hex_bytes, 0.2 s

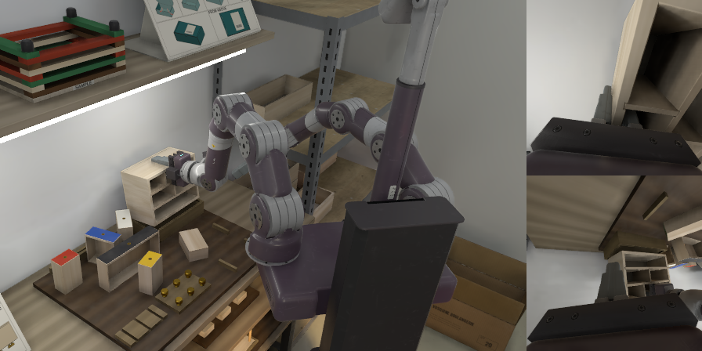R -16 873 1468, -73 69 0, -1 0 -100, 0. L -264 818 1406, -83 15 55, 12 99 -8, 13. Base. Camera 1042, 4 51 86, 100 -8 0

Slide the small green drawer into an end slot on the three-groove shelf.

800800800800800800FEE80480C7BD8718067FCFEE800800800
